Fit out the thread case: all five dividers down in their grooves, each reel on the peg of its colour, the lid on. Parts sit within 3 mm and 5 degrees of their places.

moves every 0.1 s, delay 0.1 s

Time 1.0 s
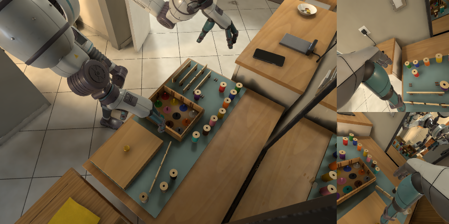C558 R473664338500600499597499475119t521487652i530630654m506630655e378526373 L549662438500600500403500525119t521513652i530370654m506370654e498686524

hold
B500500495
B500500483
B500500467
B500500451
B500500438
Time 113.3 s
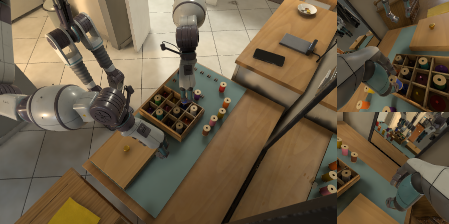C558 R482682321499600501588501453042t521527653i530589654m506589654e349650353 L513694388500600500489500599024t521464653i530420655m506420656e518632529

L500504502497500501500
L499508503494500502500
L499512503
L500510501
L500507500
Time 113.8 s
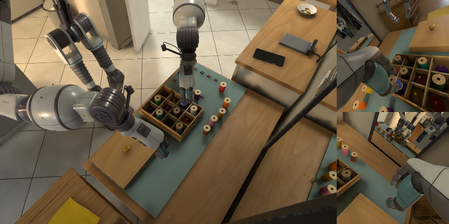C558 R481682321499600501588501453042t521527653i530589654m506589654e348650353 L512697389498600495489505599024t521464653i530420655m506420656e517634532

L500505499
hold
hold
hold
L500501501499500499500
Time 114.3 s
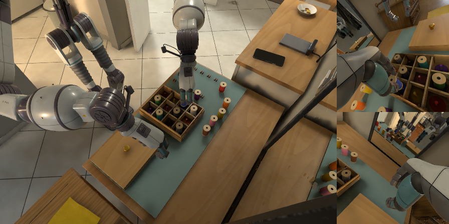C558 R481682321499600501588501453042t521527653i530589654m506589654e348650353 L512699389498600495489505599024t521464653i530420655m506420656e517636532

L500503501
L500507501
L500509500
L500513500
L500515500
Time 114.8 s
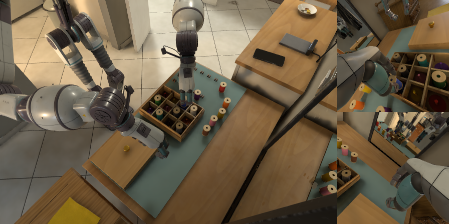C558 R481682321499600501588501453042t521527653i530589654m506589654e348650353 L513702389498600494489506599024t521464653i530420655m506420656e516637532

L500516500
L500515500
L500510500
hold
hold
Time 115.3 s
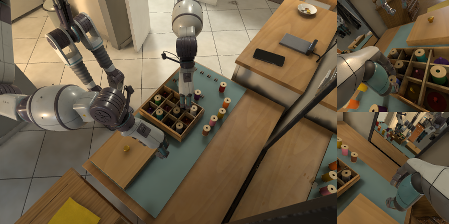C558 R481682321499600501588501453042t521527653i530589654m506589654e349650353 L513708389498600494489506599024t521464653i530420655m506420656e515640532

hold
L500499500t499499500m500501499
Lm500500499
L500498500t500500499i500499500m501500500
Lt501500500m500500501
L500498500t500501500i500498500m500499500
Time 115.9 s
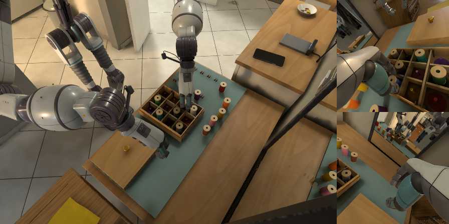C558 R481682321499600501588501453042t521527653i530589654m506589654e348650353 L513708389498600494489506599025t521465654i530420655m505419655e515640532

L500497500t500501500i500498500
L500491500t500503500i500496500m500497499
L501485500t500506500i500494500m500494500e504490500
L504484500500498500500t500507500i500493500m500492500
L511488500501496500500
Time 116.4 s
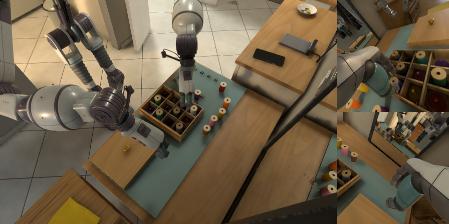C558 R481682321499600501588501453042t521527653i530589654m506589654e348650353 L513705389498600494489506599031t521468654i530416655m506417655e516638532

L527495501502492501500m500498499
L545497501502487500500i500500499
L556499502502485500500
L559501503502484500500
L560500502501484500500e502493491
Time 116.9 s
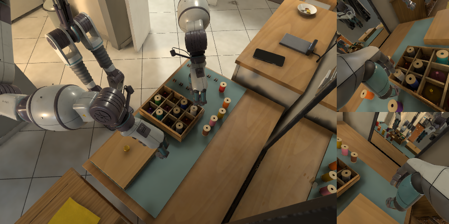C558 R481682321499600501588501453042t521527653i530589654m506589654e348650353 L529701389499600496473503596042t521473653i530411654m506411654e517636531

L559500502501484499500
L559499502502484499500
L556501503502485499500
L544506502502487499500
L529510501501491499500
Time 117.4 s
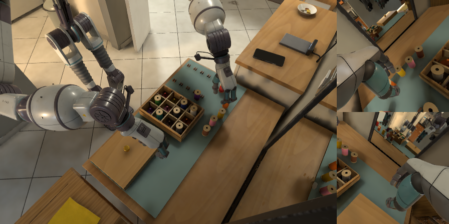C558 R481682321499600501588501453042t521527653i530589654m506589654e348650353 L559701391498600499448500585042t521474653i530411654m506411654e517633524

L513509500501495499500
L504504500500498498500
hold
L500500501
L500502500
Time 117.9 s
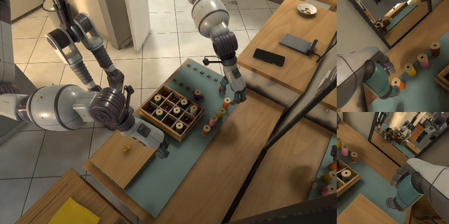C558 R481682321499600501588501453042t521527653i530589654m506589654e349650353 L566704391499600500440500580042t521474653i530411654m506411654e516634521

L501509500
L500517500
L500517501e498504498
L499512500e500502498
hold
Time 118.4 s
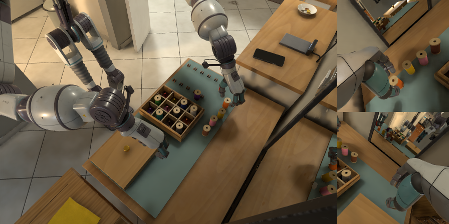C558 R481682321499600501588502453042t521527653i530589654m506589654e348650353 L566709391499600500440499580042t521474653i530411654m506411654e515636520

hold
L500500500
hold
Lt501491500i500504501m500504501
hold
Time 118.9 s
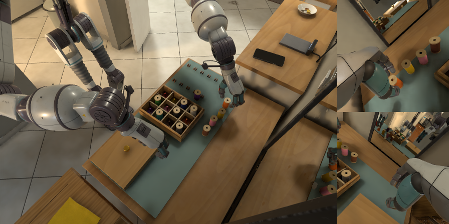C558 R481682321499600501588501453042t521527653i530589654m506589654e348650353 L566710391500600500440500580042t521474653i530411654m506411654e515636520

Lt501491500m500504501
Li500505500m500505500
Li500505500m500506499
Li500505500m500505499
Lm500506498
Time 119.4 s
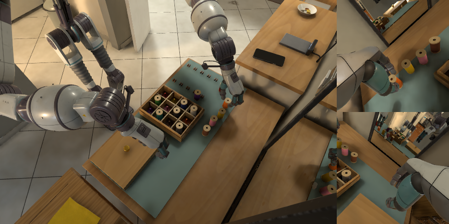C558 R481682321499600501588501453042t521527653i530589654m506589654e348650353 L566710391500600500440500580027t522464654i530417655m506417656e515636520

Lt500499499i500504499m500507498
Lm500507497
Lt499498499m501506498
Lt499495499i501502499
Lt499491498m501502499
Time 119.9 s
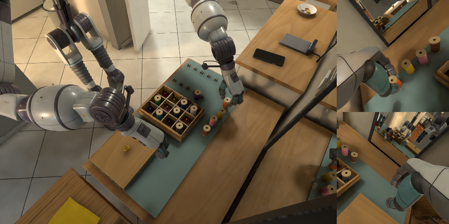C558 R481682321499600501588501453042t521527653i530589654m506589654e348650353 L566710391500600500440500580024t522467654i530422655m506422654e515636520

hold
L500499500
L500492500
L500482500
L500467500
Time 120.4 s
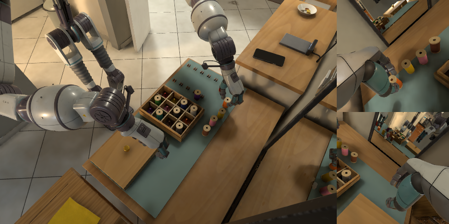C558 R481682321499600501588501453042t521527653i530589654m506589654e348650353 L566710391500600500440500580024t522465653i531422654m506421654e516635520

L499459499
L493462497500503500500
L483475492500506501500
L468488485501510501500e502494496
L456495479501513500500e500497492
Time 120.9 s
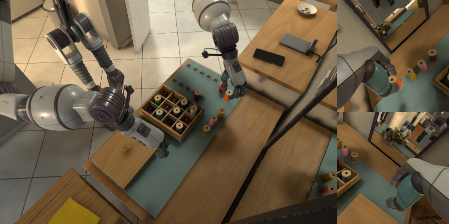C558 R481682321499600501588501453042t521527653i530589654m506589654e348650353 L563693390500600500443500582024t522465653i531421654m506421654e518630523

L447499475500515500500e497501489
L445501475500515501500e496504487
L446500476500515501500e496504485
L447501477500515500500e495504483
L447500476500516500500e494504481
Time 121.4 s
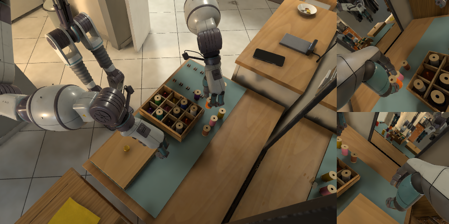C558 R481682321499600501588501453042t521527653i530589654m506589654e349650353 L538692378500600500465500594024t522465653i531421654m506421654e517630517

L450500476500515501500e493503480
L460504482500512501500e494504483
L475506489500508501500
L489504495500504501500
hold
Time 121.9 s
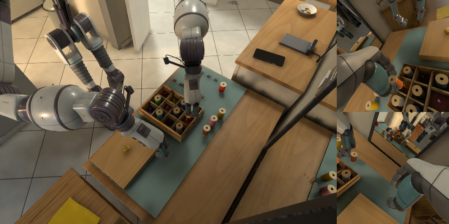C558 R481682321499600501588501453042t521527653i530589654m506589654e349650353 L516693368500600500487500599024t522465653i531421654m506421654e514632509

hold
hold
L500505500499500500500
L500510500
L500514501
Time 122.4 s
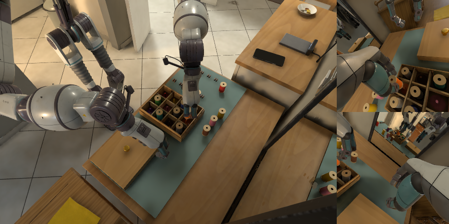C558 R481682321499600501588501453042t521527653i530589654m506589654e349650353 L515694368499600500489500599023t522465653i531421654m506421654e514633508

L500514500
L500515500
L500514500
L500514500
L500516500
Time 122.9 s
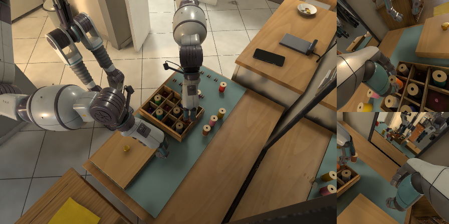C558 R481682321499600501588501453042t521527653i530589654m506589654e348650353 L516701368499600500489500599023t522465653i531421654m506421654e512636508

L500517500
L500514500
L500508500
hold
hold
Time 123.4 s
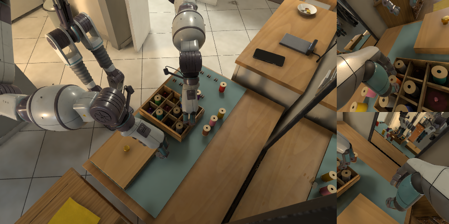C558 R481682321499600501588501453042t521527653i530589654m506589654e348650353 L515708368499600500489500599024t522465653i531421654m506421654e510640508

hold
Lt499498500i499500500m499500500
L500499500t500499500m499500500
Lt500501500i501500500m501500500
L500498500i501500500m501500500
L500498500t500501500i501499500m501499500
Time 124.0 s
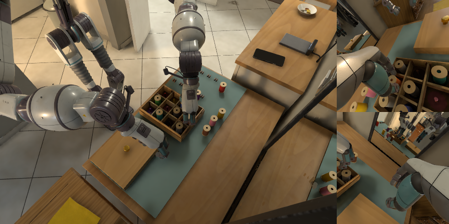C558 R481682321499600501588501453042t521527653i530589654m506589654e348650353 L515708368499600499489500599025t522466654i530421654m506420654e511640508

L500497500i500498500
L500490500t500503500i500496500m500497500e504493501
L501484500t500506500i499493500m500493500e506490502
L506482501t500506500i499493500m499493500e505490502
L512488503i499494500m499495500e503493503
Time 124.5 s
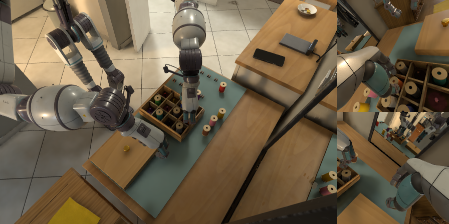C558 R481682321499600501588501453042t521527653i530589654m506589654e349650353 L516704368500600499488501599033t522469654i531417654m507416655e512637508

L530493506e504493504
L546498509m500499500e504493503
L557501512e504494502
L560500511e502493499
L560500512
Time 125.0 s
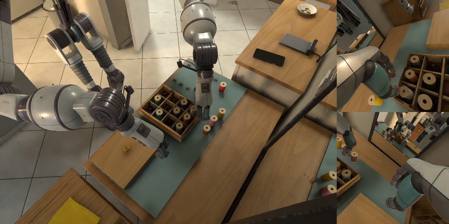C558 R481682321499600501588501453042t521527653i530589654m506589654e348650353 L532701371499600500489500599042t522473653i530411654m506411655e514634510

L556501511
L543505509
L527510505
L512508502
L504503501
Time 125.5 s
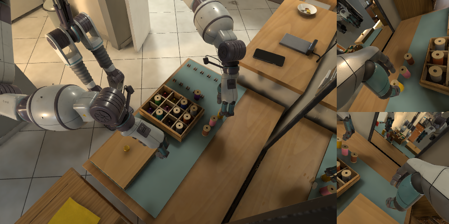C558 R481682321499600501588501453042t521527653i530589654m506589654e348650353 L556703376499600500489500599042t522473653i530411654m506411655e513633506

hold
hold
L500501500
hold
L501505499501500500500
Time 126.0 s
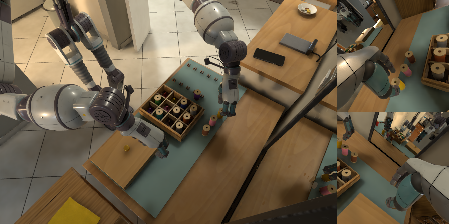C558 R481682321499600501588501453042t521527653i530589654m506589654e348650353 L558704377500600499488500599042t522473653i530411654m506411655e513633506

L500513500
L500517500
L500515500
L500508500
hold
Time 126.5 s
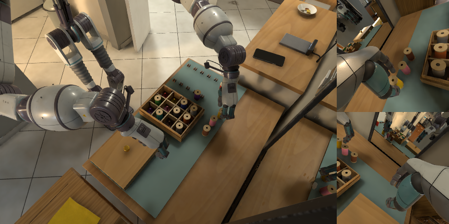C558 R481682321499600501588501453042t521527653i530589654m506589654e348650353 L558710377499600500488499599042t522473653i530411654m506411655e511635503

L500501500
hold
hold
Lt501492500i500504501m500504501
hold
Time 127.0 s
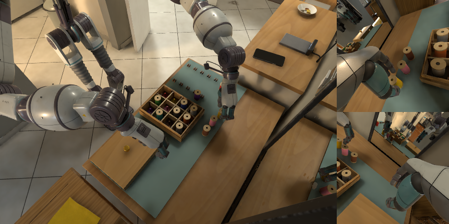C558 R481682321499600501588501453042t521527653i530589654m506589654e348650353 L558710376499600500489500599042t522473653i530411654m506411655e511636503

Lt501491500m500505501
Li500505500m500506499
Li500506500m500506499
Li500506499
Li500506499m500504499
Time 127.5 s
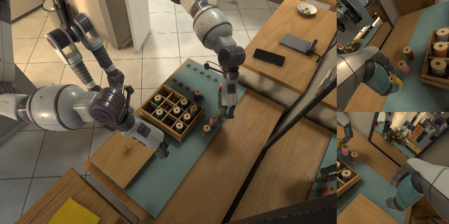C558 R481682321499600501588501453042t521527653i530589654m506589654e348650353 L558710377500600500488500599026t523464654i530417655m506418655e511636503

Lt499498499i500506498m500505498
Lt499498499i499507498m500506498
hold
Lt499494499m500503499
Lt499490499i500502500m500501500
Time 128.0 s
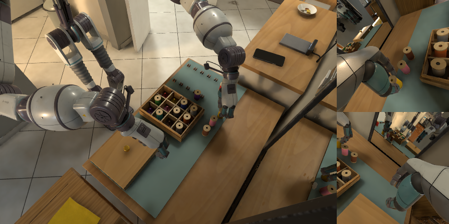C558 R481682321499600501588501453042t521527653i530589654m506589654e348650353 L558710376500600500488500599024t522467654i529423654m506423654e511636503

L500499500
L500493500
L500484500
L500471500e509484507
L499463500
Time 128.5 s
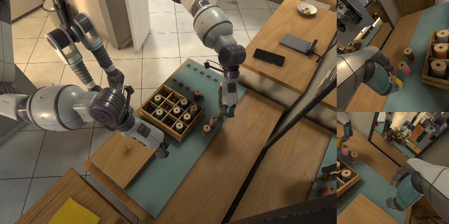C558 R481682321499600501588501453042t521527653i530589654m506589654e348650353 L558708376500600500488500599023t521465654i530421655m505421655e512635504

L495463501
L489470504
L475484509
L463493514
L453500518e507502534
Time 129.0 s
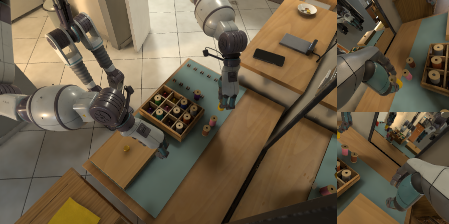C558 R481682321499600501588501453042t521527653i530589654m506589654e348650353 L553692378500600500488500599023t521465654i530421655m505421655e516628511

L450500519
L448500519
L447502519
L449501519e501504524
L449500519e501503521
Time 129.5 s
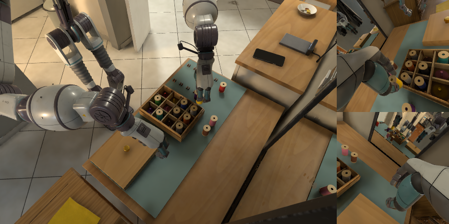C558 R481682321499600501588501453042t521527653i530589654m506589654e348650353 L531692387500600500488500599023t521465654i530421655m505421655e519630527

L450500519e500504518
L452502518
L464502513
L477505508
L490506503
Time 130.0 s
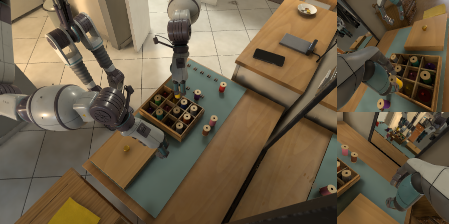C558 R481682321499600501588501453042t521527653i530589654m506589654e348650353 L504692396500600500488500599023t521465654i530421655m505421655e518633536

hold
hold
hold
L500504501
L500508501501500501500
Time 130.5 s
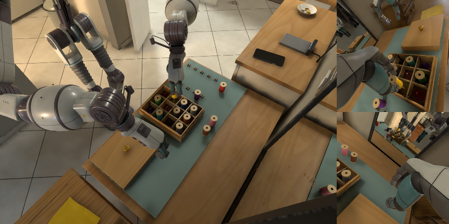C558 R482682321499600501588501453042t521527653i530589654m506589654e349650353 L502694397499600500489500599023t521465654i530421655m505421655e518634537

L500513501
L500515500
L500515500
L500513500
L500513500
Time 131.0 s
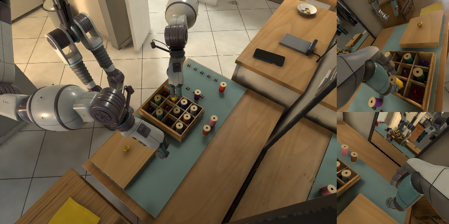C558 R481682321499600501588501453042t521527653i530589654m506589654e349650353 L502700398498600501489498599023t521465654i530421655m505421655e517637536

L500517501
L500517501e497505500
L500514500e498503500
L500507499
hold
